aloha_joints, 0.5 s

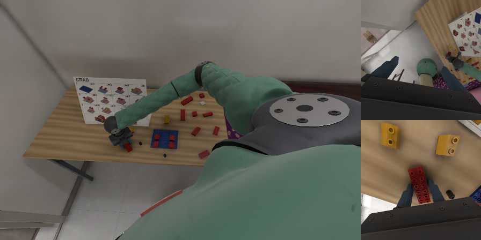R joints 60 33 -97 103 59 -74 79, 630 -51 736, -1 0 -100, -5 -100 0, 40. L joints 109 57 -95 107 103 -98 50, 733 324 1315, 0 0 -100, 0 -100 0, 110. Torso joints 804. Head -39 54. Camera 121 -43 1552, 44 -37 -82, -63 -78 1
[1.899, 1.002, -1.650, 1.872, 1.792, -1.704, 0.877, 1.00, 1.041, 0.571, -1.700, 1.790, 1.021, -1.286, 1.376, 0.37, 0.804, -0.683, 0.949]

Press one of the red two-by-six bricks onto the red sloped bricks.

[1.899, 1.002, -1.650, 1.871, 1.792, -1.703, 0.877, 1.00, 1.041, 0.570, -1.700, 1.788, 1.022, -1.287, 1.376, 0.00, 0.804, -0.681, 0.949]
